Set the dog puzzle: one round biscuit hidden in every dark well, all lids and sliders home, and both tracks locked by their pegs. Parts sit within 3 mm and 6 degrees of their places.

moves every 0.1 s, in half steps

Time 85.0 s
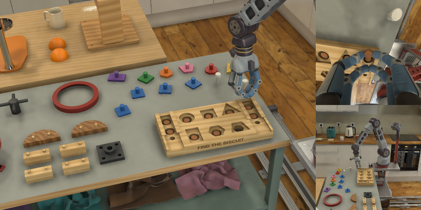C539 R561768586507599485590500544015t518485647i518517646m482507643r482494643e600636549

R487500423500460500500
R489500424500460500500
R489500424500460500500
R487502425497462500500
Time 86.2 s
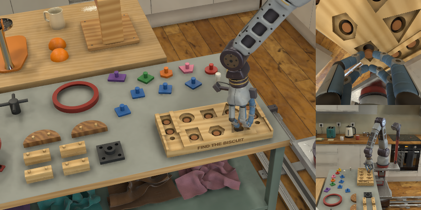C539 R556770552515598492547500588015t518485647i518517646m482507643r482494643e599633533

R500504500
hold
hold
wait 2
R500506500
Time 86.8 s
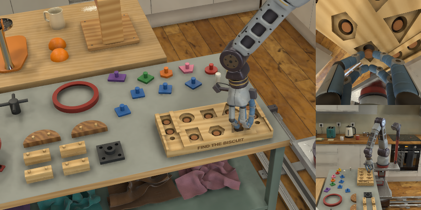C539 R556771552515598491547500588015t518485647i518517646m482507643r482494643e598633534

R500514500
R500514500
R500510500
hold
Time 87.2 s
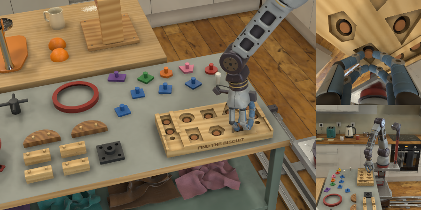C539 R556773552516598491547500588015t518485647i518517646m482507643r482494643e596634535

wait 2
Rt500507497i500489496m500497499r500503499
Rt500503499i500496499m500499500r500501500
Rt500499500i500501500m500501500r500499500
hold
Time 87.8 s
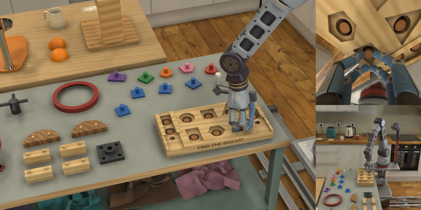C539 R556773552516598491547500588018t518484647i518518647m482508644r482494644e596634535

Rt500499500i500501500m500501500r500499500
Rt500499500m500501500r500499500
Rt500497500i500503500m500503500r500497500
Rt500496500i500504500m500504500r500496500
Ri500503500m500505501r500493501
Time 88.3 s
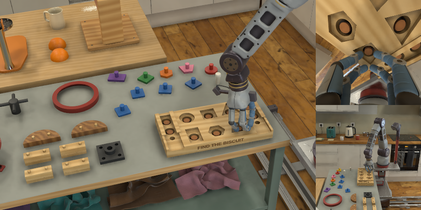C539 R556773552516598491547500588024t518481647i518521647m482511643r482491643e596634535

Ri500501500m500507502r500492502
Ri500499500r500493502
hold
Rt500499500
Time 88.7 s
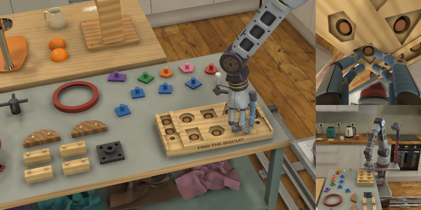C539 R556773552515598491547500588025t518480647i518521647m482517645r482482645e596634535

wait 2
R500492500t500496500i500502500m500505501r500496501
R500484503500502500500t500494500i500504500m500507501r500494501
R495478514501506501500r500494501
R488482527500510500500t500498500
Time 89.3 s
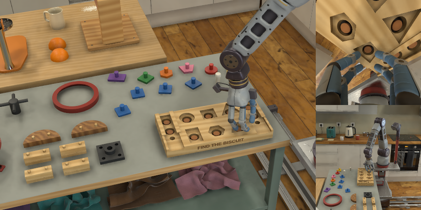C539 R555771553515599492548500588034t518474647i518524647m482523646r482478646e598633534

R480488547500518500500
R470496568500524500500t500501500
R465500582500530500500r500499500
R461502592500534500500
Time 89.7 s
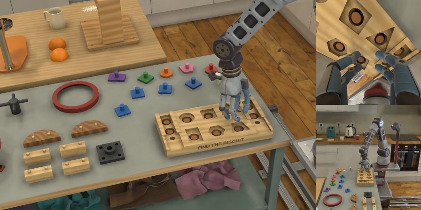C539 R550769565514598489561501579034t518475647i518525647m482524646r482476647e594635540

R461500595501536499500
R458500595501534499500
R459500593500534500500
R461502595501534501500
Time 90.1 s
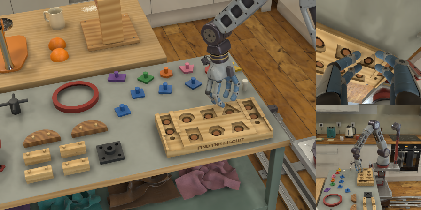C539 R541769585511598486579500561034t518475647i518525647m482524646r482475647e588641552

R459502596501536501500
R458500595501536501500
R458500595500534500500
R458500595500534500500
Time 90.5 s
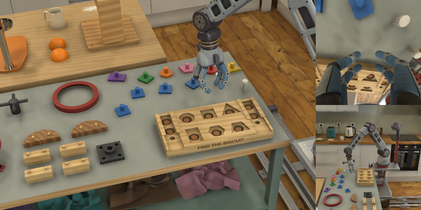C539 R533769604507598483592500540034t518475647i518525647m482524646r482475647e582648563

R458502595500536500500
R458500595503536500500
R458500595503534500500
R459500596501534501500
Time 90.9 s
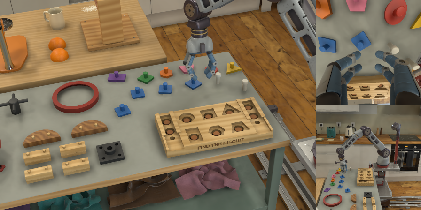C539 R524770623503598483599500516034t518475647i518525647m482524646r482475647e577658575

R459500596500534500500
R461502592500532500500
R466504578501528501500
R474506560501522501500
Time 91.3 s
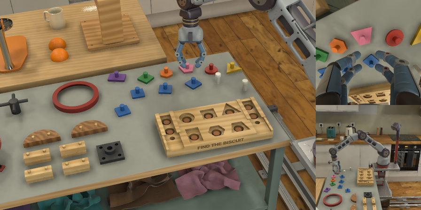C539 R516770642499598482600500493034t518475647i518525647m482524646r482475647e573670586

R481510537501514501500
R491514522500508500500
R499512507
hold
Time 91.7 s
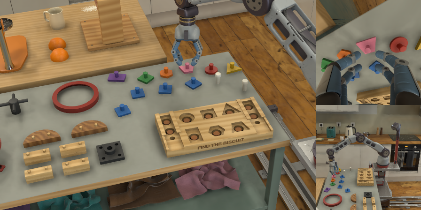C539 R513772647498598482599499486034t518475647i518525647m482524646r482475647e571676590

R500502500
hold
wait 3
R499516499t500504500i500496500m500497501r500504500
R496530499t500505500i500494500m500496501r500505500
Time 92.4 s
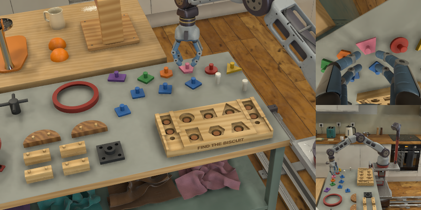C539 R513773647498598483599500486032t518476647i518524647m482524646r482476647e571676590

R496534499t500505500m500495500r500505500
R497524500t500505500i500494500m500494500r500505500
R500514500t500505500i500494500m500494500r500505500
Rt500505500i500494500m500494500r500505500
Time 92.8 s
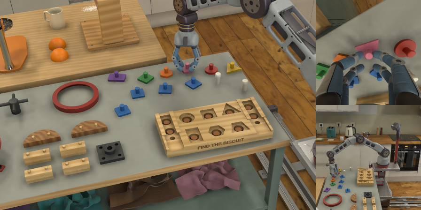C539 R513779647498598483599500486018t518483647i518517647m482517647r482482647e569679591

Rt500505500i500494500m500494500r500505500
Rt500505500i500494500m500494500r500505500
Rt500500499i500499500r500505500
Rt500504498i500493497m500495498r500504498
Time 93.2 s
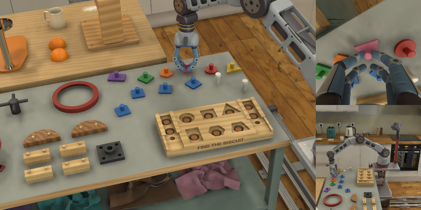C539 R513779647498598483599500486012t518486647i518514648m482511647r482488647e570679591

R500500500t500509496i500486494m500490495r500510495
R500494500t500514495i500481491m500485492r500515493
R501482499500498500500t500514494i500481491m500487493r500512494
R503460494500494500500i500480491r500511495
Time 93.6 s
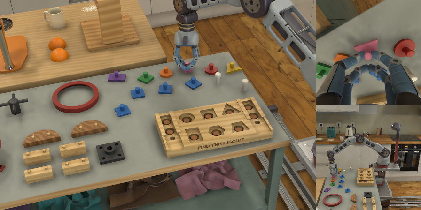C539 R513777647498598483599500487009t518487646i518512647m482505644r482494644e570678590

R507444487500488500500
R511444477500480500500
R516456468500472500500
R519476463500464500500
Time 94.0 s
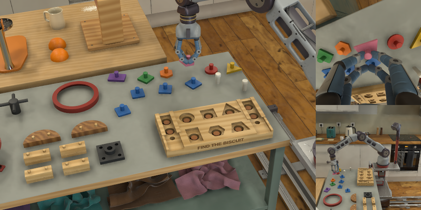C539 R515767643500598483600500500009t518487646i518512647m482505644r482494644e572671586

R521490460500462500500
R520500458500460500500
R521498460500460500500
R521500460500460500500
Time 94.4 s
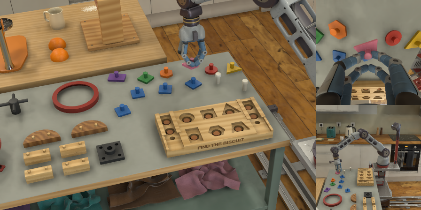C539 R519766634504599483596500527009t518487646i518512647m482505644r482494644e574664580

R521498460500462500500
R521500460500462500500
R520498461500460500500
R520500461499460499500
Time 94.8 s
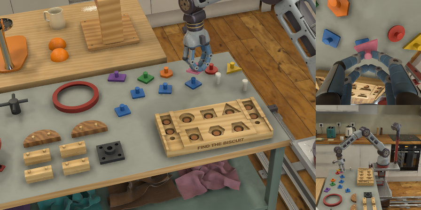C539 R524766626509599485585500553009t518487646i518512647m482505644r482494644e576658575

R520500461500460497500
R520500461500462500500
R519498463500462500500
R520500464500460500500
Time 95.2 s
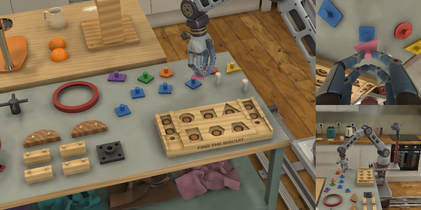C539 R528765619513599488567500574009t518487646i518512647m482505644r482494644e578654569

R519500463500460500500
R520498464500460500500
R519500463500462500500
R519500463500462500500
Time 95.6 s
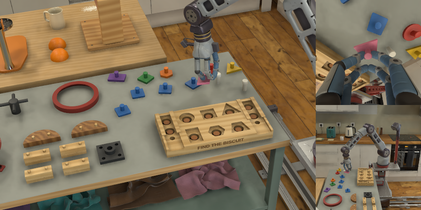C539 R532766611515599492544500590009t518487646i518512647m482505644r482494644e580649564

R519500463499460499500
R517500464499460499500
R517500464500462500500
R517498464500462500500
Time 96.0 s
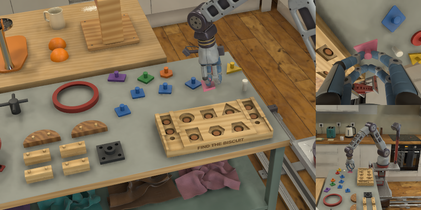C539 R536766604517598497517500598009t518487646i518512647m482505644r482494644e583645558

R517500464500462500500
R517500464500460500500
R516500463500460500500
R516498463500460500500
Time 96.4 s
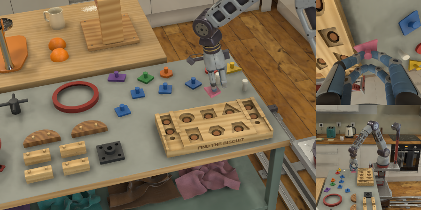C539 R539765597517598502489500599009t518487646i518512647m482505644r482494644e586642552

R514500464500462500500
R516500463500462500500
R514500464500460500500
R514498461500460500500
